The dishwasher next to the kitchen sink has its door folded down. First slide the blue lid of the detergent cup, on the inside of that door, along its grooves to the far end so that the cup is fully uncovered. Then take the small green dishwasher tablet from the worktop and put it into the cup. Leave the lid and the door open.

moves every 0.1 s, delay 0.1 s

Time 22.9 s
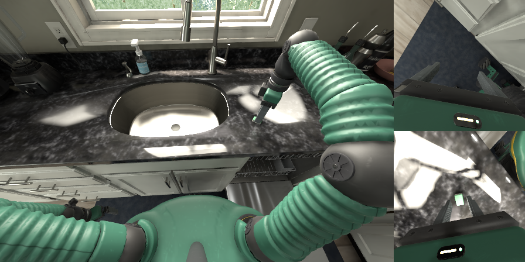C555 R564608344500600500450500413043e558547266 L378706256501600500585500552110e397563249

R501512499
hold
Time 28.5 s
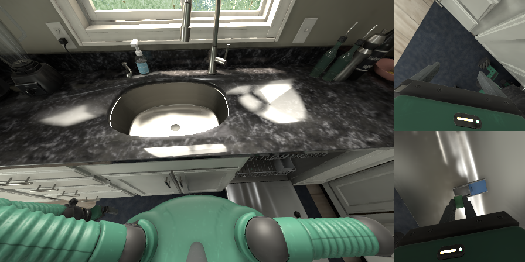C555 R638775241498600496600502502024e624634242 L378706257500600500585500552110e396564250

R503540496
R501530498
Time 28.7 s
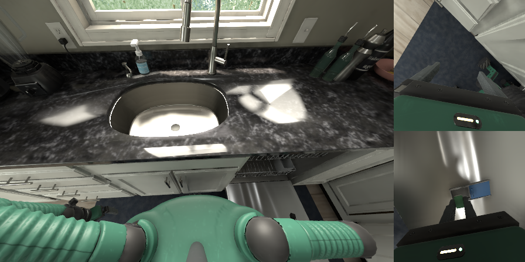C555 R638783239499600496600502505024e623639241 L378706257500600500585500552110e396564250

R501517499
hold
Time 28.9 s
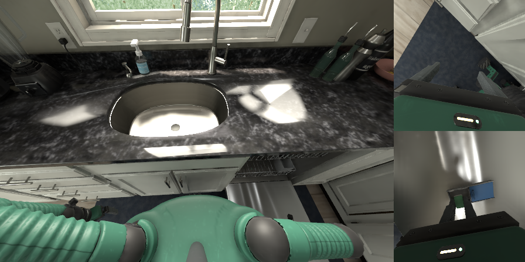C555 R639789239499600496600501506024e620646240 L378706257500600500585500552110e396564250

hold
hold
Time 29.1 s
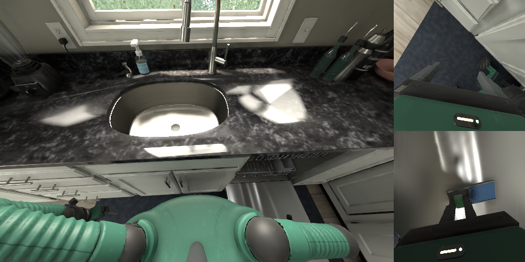C555 R639791239500600496600501506024e620648240 L378706257500600500585500552110e396564250

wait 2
R499501501
R499501502
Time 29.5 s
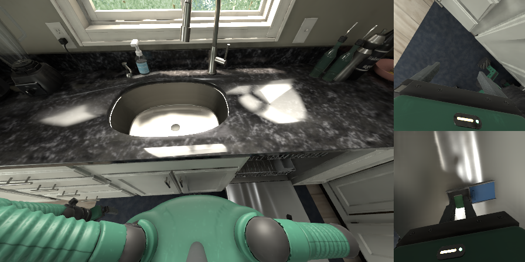C555 R639791239500600496600501506024e620648240 L378706257500600500585500552110e396564250

hold
R500501500
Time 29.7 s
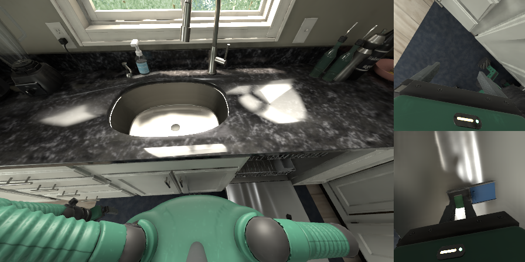C555 R639791239500600496600501506024e620648241 L378706257500600500585500552110e396564250

hold
R500502500
R501503501
R501505501
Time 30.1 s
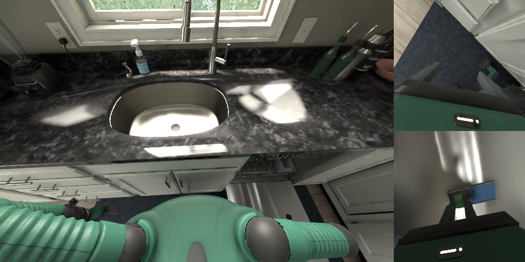C555 R639791239500600496600501506024e620648240 L378706257500600500585500552110e396564250

R502506501501500499500
R501506501
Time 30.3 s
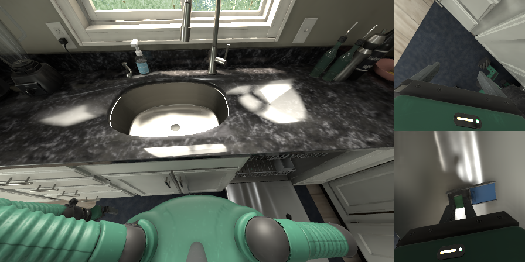C555 R639792239500600496600501506024e619650240 L378706257500600500585500552110e396564250

R500506501
R501506500
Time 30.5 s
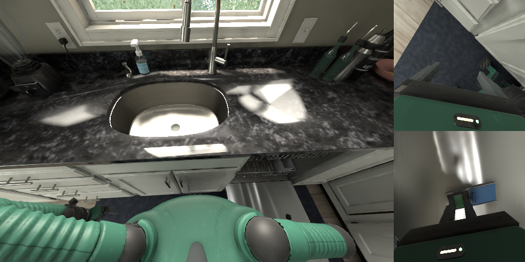C555 R639793240500600497600500506024e619651240 L378706257500600500585500552110e396564250

R501506500
R500507500
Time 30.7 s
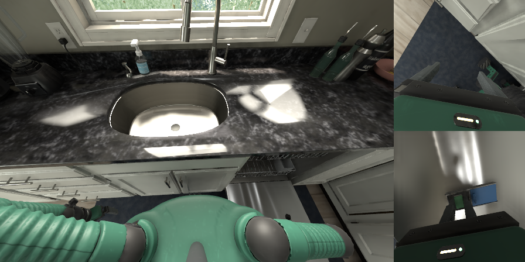C555 R639794240500600497600500506024e618652240 L378706257500600500585500552110e396564250

R500507500
R500506499
